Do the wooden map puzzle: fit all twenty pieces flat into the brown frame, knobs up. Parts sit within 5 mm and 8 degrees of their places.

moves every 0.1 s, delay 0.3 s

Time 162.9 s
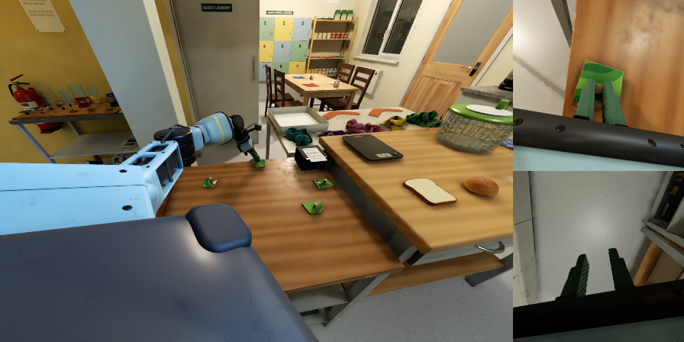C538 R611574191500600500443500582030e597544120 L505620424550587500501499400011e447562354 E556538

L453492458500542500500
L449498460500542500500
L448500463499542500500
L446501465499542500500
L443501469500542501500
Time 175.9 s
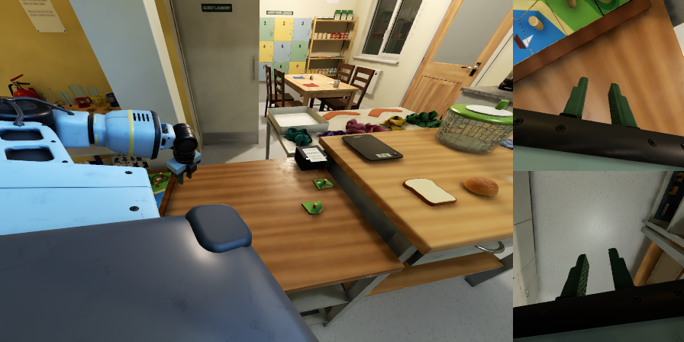C538 R612574191500600500443500582030e597544120 L438617379471594519553500585030e395538327 E556538

L565500487
L564500487499502500500
L564501488
L564501488500501499500
L565500488500501499500
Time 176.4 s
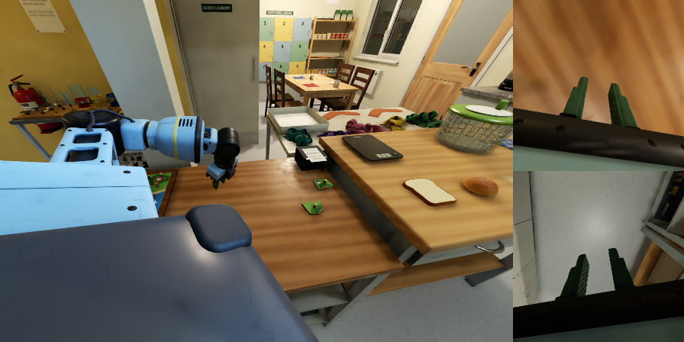C538 R612574191500600500443500582030e597544120 L474617372472594519555500583030e415550344 E556538

L564500488500502500500
L564500488e562514511
L564500487500501500500
L564500487500502500500
L564501487e563502496
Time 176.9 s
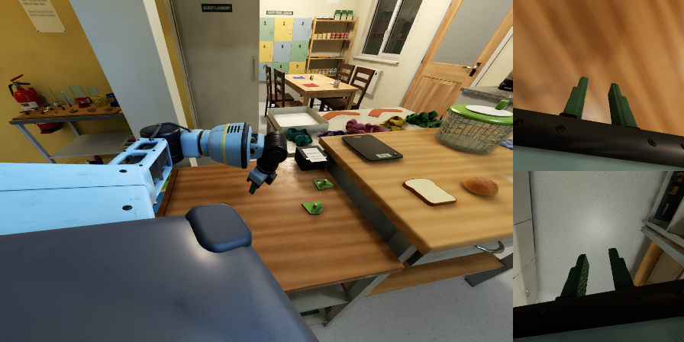C538 R612574191500600500443500582030e597544120 L508617366472594520557500582030e446562354 E556538

L564500487e562489493
L563499488501501499500e561489488
L555501490e552495485
L545503492500502499500e542500484
L529506495
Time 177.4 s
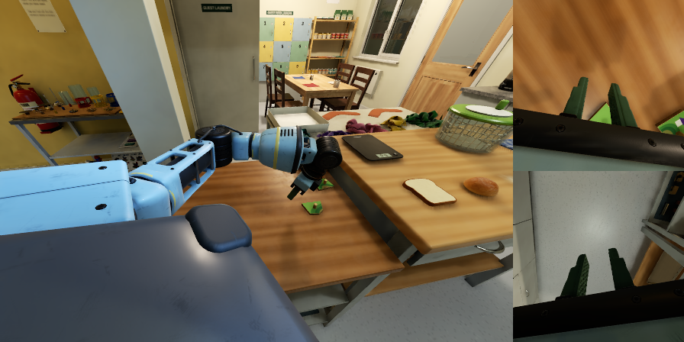C538 R612574191500600500443500582030e597544120 L543617359472594520559500581030e481561352 E556538

L517507496
L508506498
hold
hold
hold
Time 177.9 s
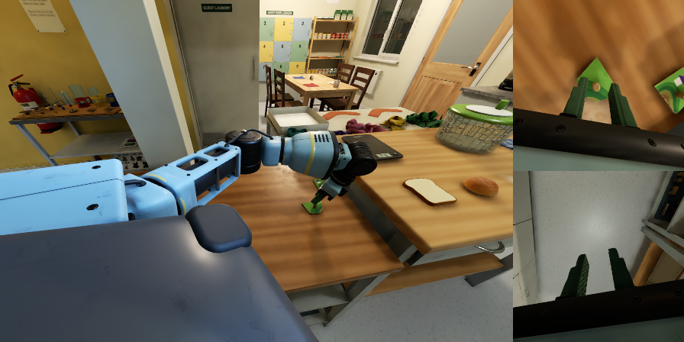C538 R611574191500600500443500582030e597544120 L558620356473594521560499580030e495562346 E556538

L499507500
L498514499500500501500
L498518499
L500516499499500500470
L500511500
L500505500500500500500
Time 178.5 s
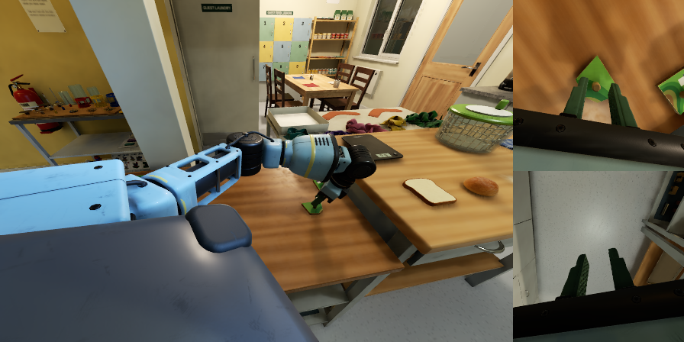C538 R612574191500600500443500582030e597544120 L557624356473594521560500580030e495564345 E556538

hold
hold
L500494500
L498483501
L489469502
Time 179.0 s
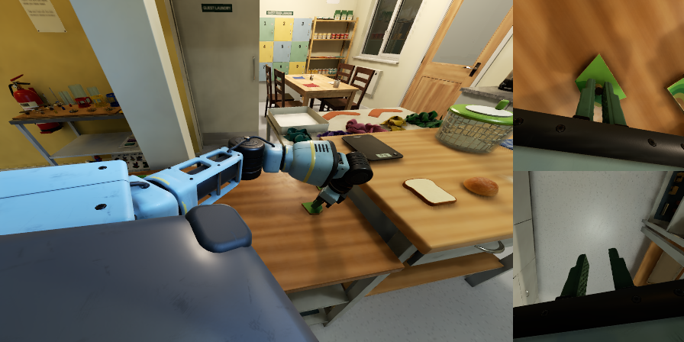C538 R612574191500600500443500582030e597544120 L558627356473594520560500580011e496566345 E556538

L476463503e475477515
L459471507e458475520
L444485510e445484520
L437496511
L436499511
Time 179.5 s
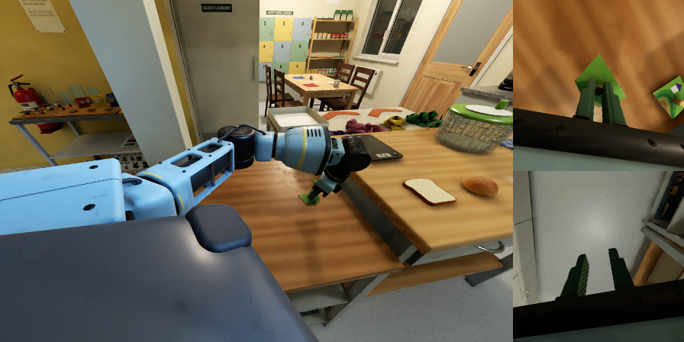C538 R612574191500600500443500582030e597544120 L548613358473594521560499580011e485557351 E556538

L435501511
L436500511
L436500511
L436500511
L436501511
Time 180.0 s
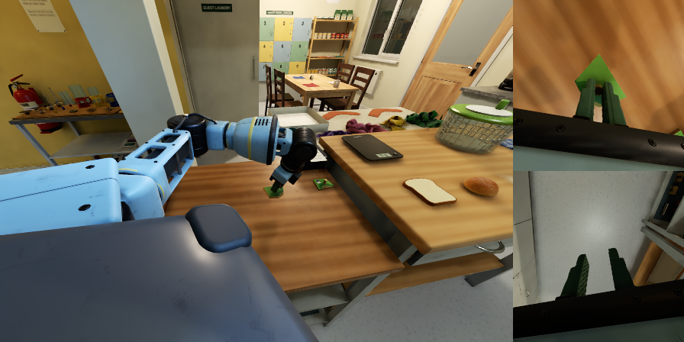C538 R612574191500600500443500582030e597544120 L513612363473594521560500580011e451555356 E556538

L436501511
L436500511
L437500511
L437500511
L437500511
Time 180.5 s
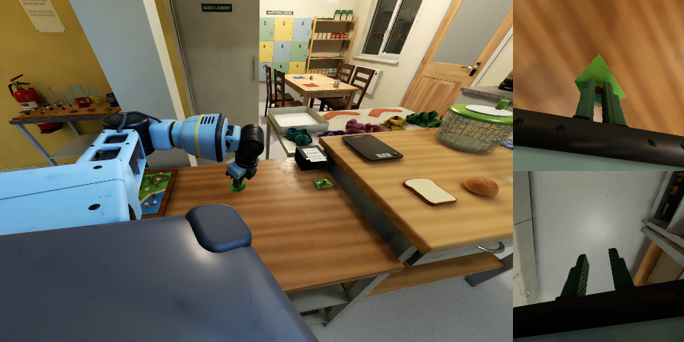C538 R612574191500600500443500582030e597544120 L478612369473594521560500580011e417551346 E556538

L437500511e458489462
L437500511e463491461
L437500511500500499500e467491460
L436500510e473491462
L437499510e478492465
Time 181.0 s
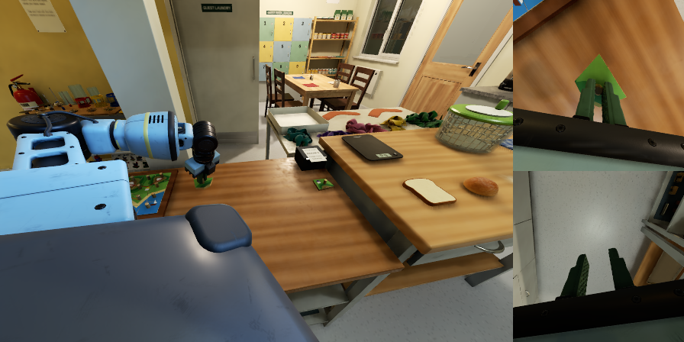C538 R612574191500600500443500582030e597544120 L444612375473594520560500580011e394544326 E556538

L436500511e483494469
L437500511e486495472
L437500511e489497476
L437500511e492499481
L436500511e494501486
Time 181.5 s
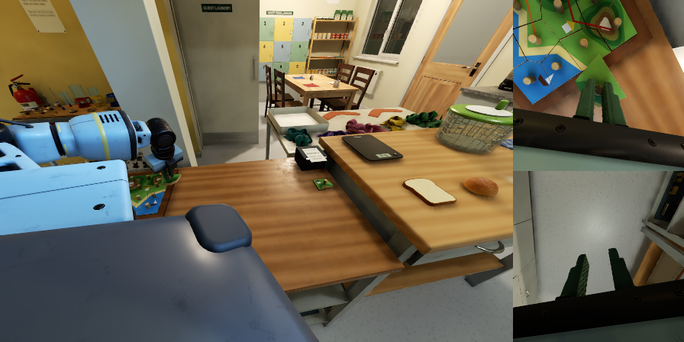C538 R612574191500600500443500582030e597544120 L409612381473594520560500580011e382541308 E556538

L437500511e496503491
L438500510e498504496
L438501510e500506501
L440502510e501511504
L451510509e503513509
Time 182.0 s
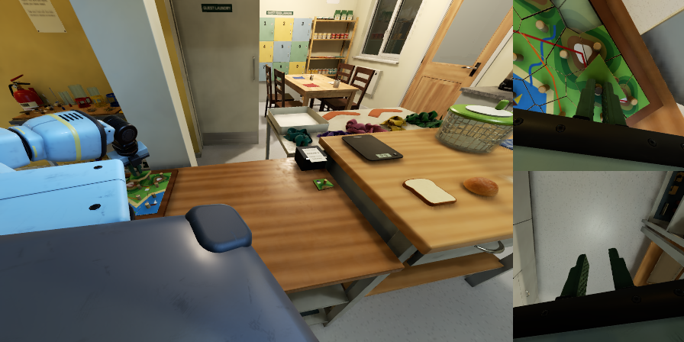C538 R612574191500600500443500582030e597544120 L375612387473594520560500580011e379542301 E556538

L464518507
L480520504
L493517502
L500510501
hold
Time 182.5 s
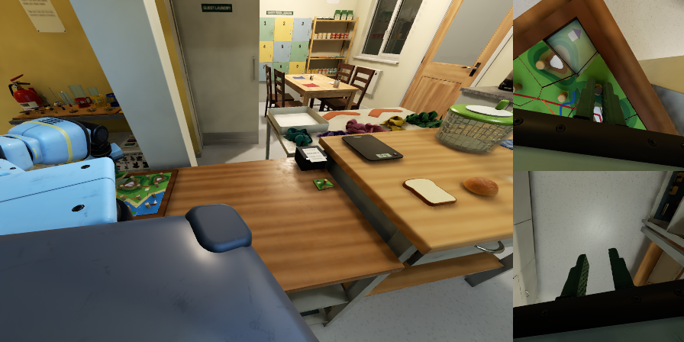C538 R612574191500600500443500582030e597544120 L351618390473594520560500580011e381548306 E556538

hold
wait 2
L500501501
hold
L500503500
L500505500
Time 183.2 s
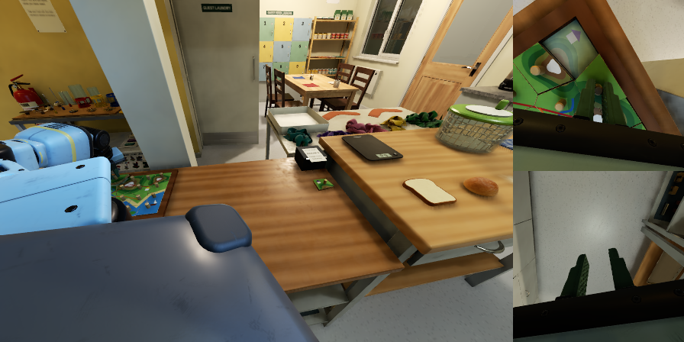C538 R612574191500600500443500582030e597544120 L351621391473594520560500580011e381549307 E556538

L500506500
L501506500
L501505500
L500505500
L500503500
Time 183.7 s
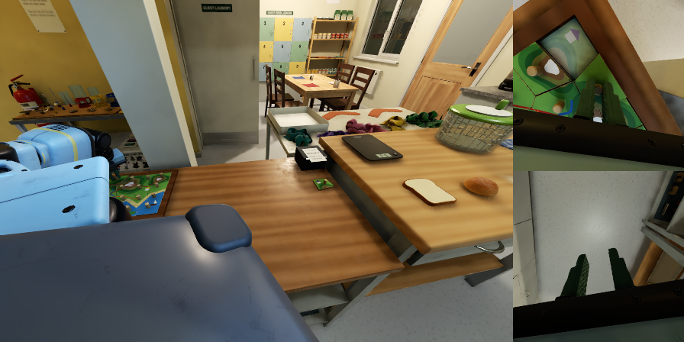C538 R612574191500600500443500582030e597544120 L351623391473594520560500580011e381550307 E556538

hold
hold
L500501500500500500510
L500500500500500500519
hold
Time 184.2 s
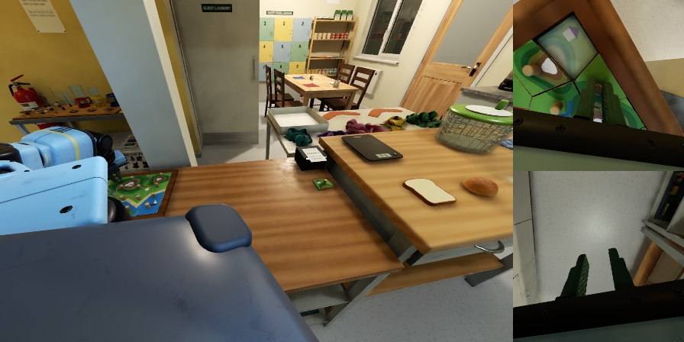C538 R612574191500600500443500582030e597544120 L351625391473594520560500580011e382551308 E556538

L500498500
L500491500
L503484500501500499500
L522483499501503500500
L543487500501506501500
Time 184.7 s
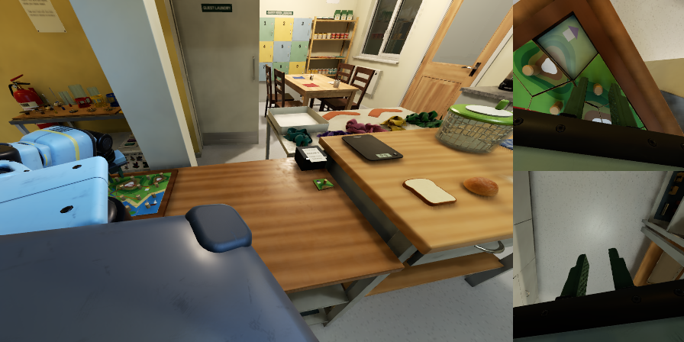C538 R612574191500600500443500582030e597544120 L351623391473594520560500580030e381550307 E556538

L557492500500509501500e498489494
L564497500500510500500e499495497
L566500500501511500500e501496502
L566500501501512501500e503495506
L567500500500512501500e506498513
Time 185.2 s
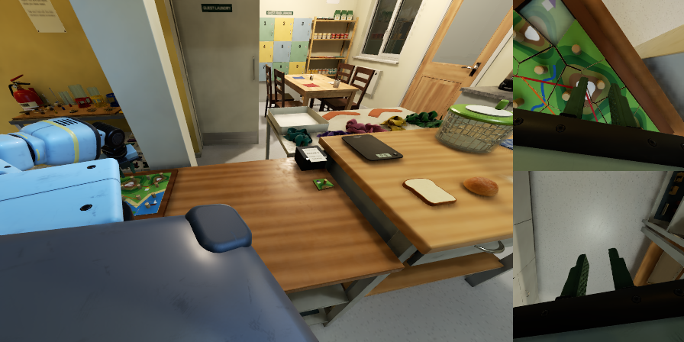C538 R612574191500600500443500582030e597544120 L375617391475594525569500572030e380544303 E556538

L567500500500511500500e508500517
L566501500501511500500e510501520
L567500501501511500500e513503525
L567500501501511500500e515505527
L567500500501512500500e518506529
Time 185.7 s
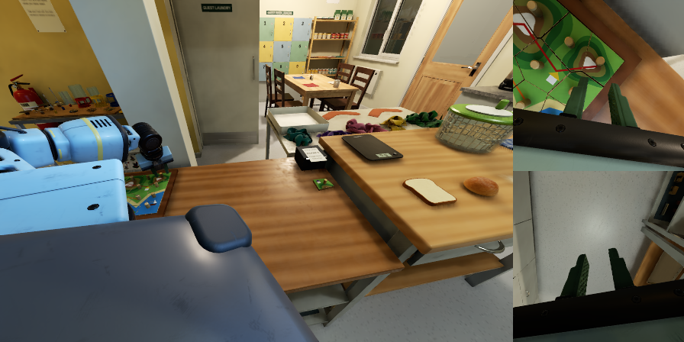C538 R611574191500600500443500582030e597544120 L411617391480593531583500555030e383543310 E556538

L566500500501512501500e522506531
L566499500501511501500e526507533
L566500500501512500500e528509532
L568500500501513500500
L567500500501515500500
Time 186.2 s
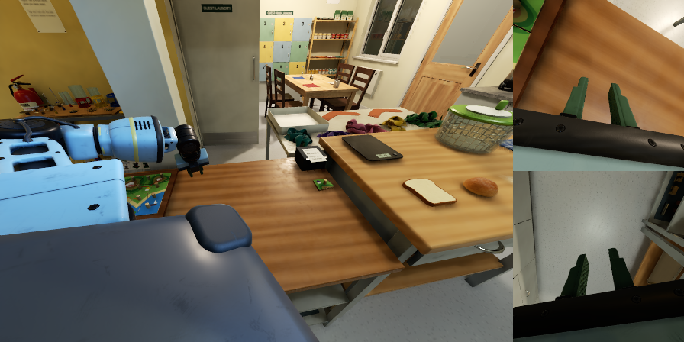C538 R611574191500600500443500582030e597544120 L447617391486592537593500536030e394546327 E556538

L567500500501517500500
L566500500502518500500
L567500499502519500500
L567499500502519500500
L567500500502518499500e546505520
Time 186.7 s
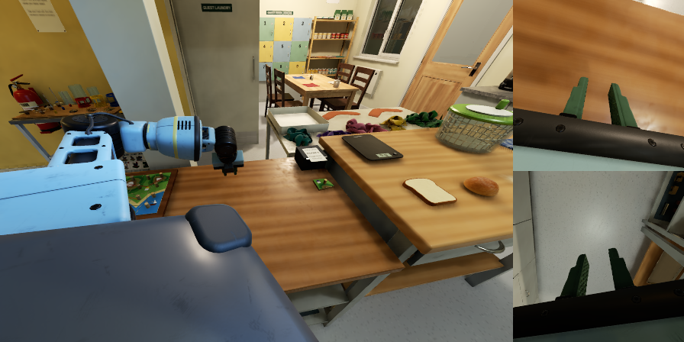C538 R611574191500600500443500582030e597544120 L483617391497591541600500508030e413550343 E556538

L567500500502518499500
L566498500502518499500
L567500499502519499500
L567500499502519499500
L567500499502518499500
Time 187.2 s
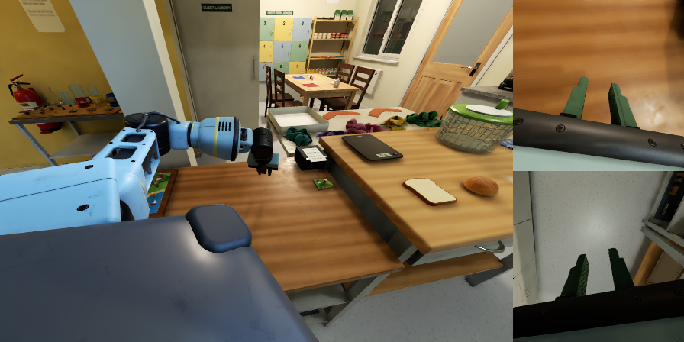C538 R611574191500600500443500582030e597544120 L520617391512589543596500473030e438554354 E556538

L567499499502518499500
L566499499502519499500
L564499499501518498500e550502494
L556501500501516498500e547502492
L547502500502513498500
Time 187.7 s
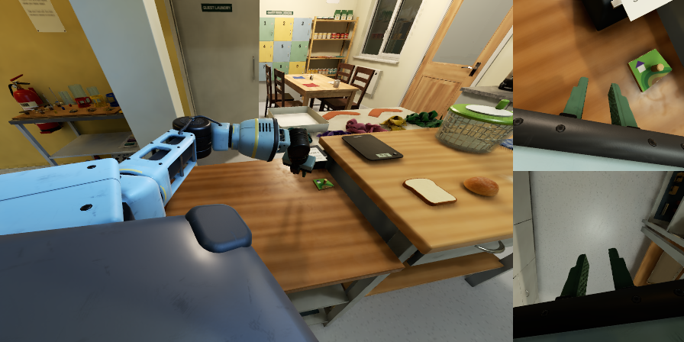C538 R611574191500600500443500582030e597544120 L556617390528588539581500442030e466557355 E556538

L532506500501509499500
L519507501501506499500
L507505501
L502502500500501499500
hold
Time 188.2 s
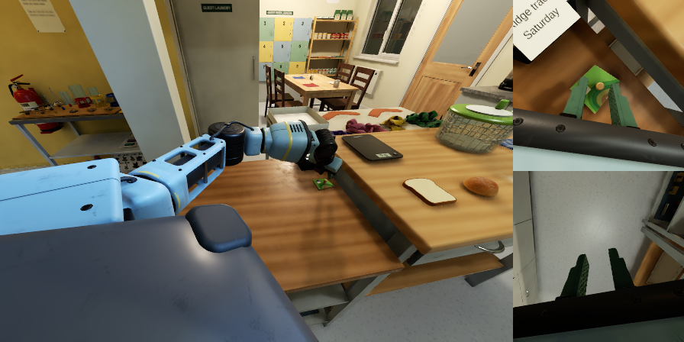C538 R611574191500600500443500582030e597544120 L578619390537587533567500426030e484559351 E556538

L499500501
L499501501
L500507500500500501500
L500513499501500501500
L500517499
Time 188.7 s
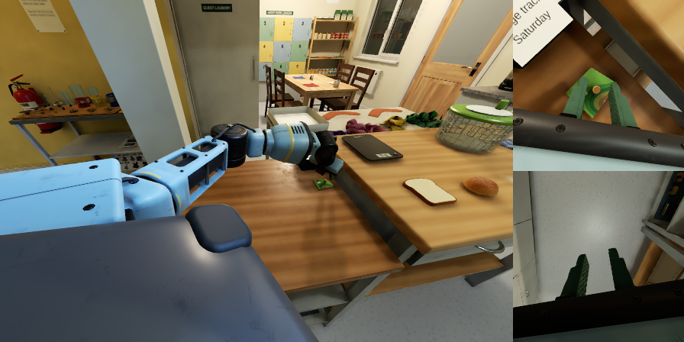C538 R612574191500600500443500582030e597544120 L579620390538587533566499425030e485560351 E556538

L500516500500500500470
L500510500
L500505500
hold
hold
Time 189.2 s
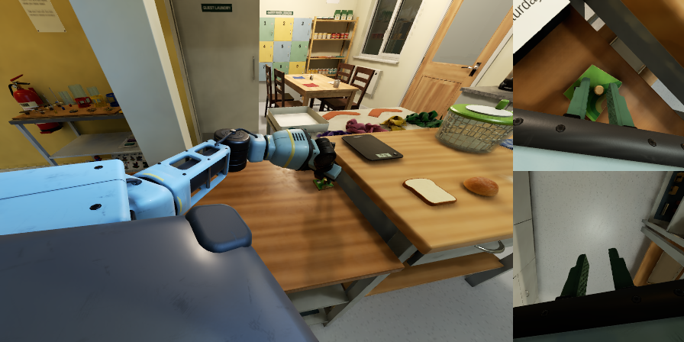C538 R611574191500600500443500582030e597544120 L579627390537587533566500425012e486563350 E556538

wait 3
L500493500500499500500
L499484500500496500500
L495474500500484500500
L489472500500471500500
L481474500500462500500e505483500
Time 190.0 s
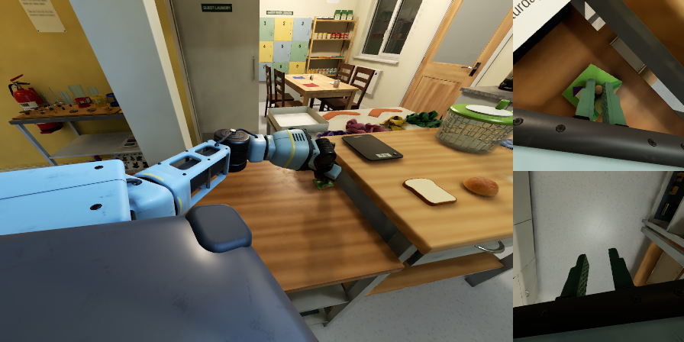C538 R611574191500600500443500582030e597544120 L579624390536587534568500427012e485562350 E556538

L472480500500458500500
L466487500500456500500
L463494500500456501500
L462498500500456501500
L461500500500456501500
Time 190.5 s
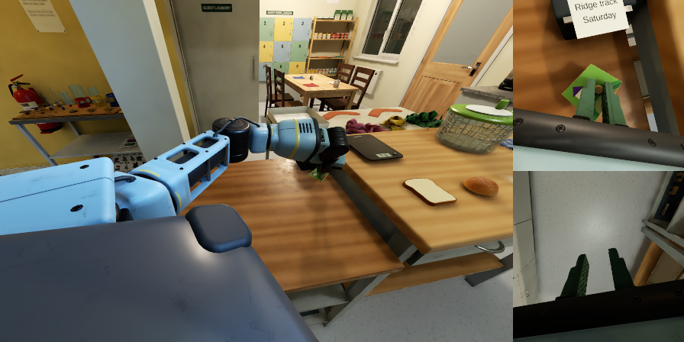C538 R611574191500600500443500582030e597544120 L567612390508587549599499486012e487555351 E556538

L461501499499455500500e505500498
L462501498499455500500
L462500498500456501500
L463501498500457501500
L463501498500456500500
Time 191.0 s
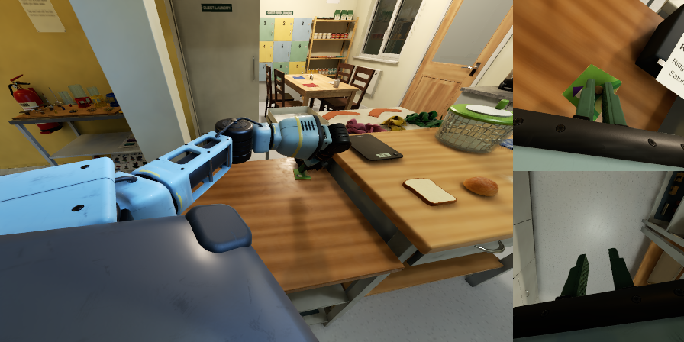C538 R612574191500600500443500582030e597544120 L546611390469587538577500564012e489556350 E556538

L463500498500456500500
L463500498500456500500e488497505
L464500499500456500500e484490506
L464499499500457500500e480491508
L464500499499457500500e474495508
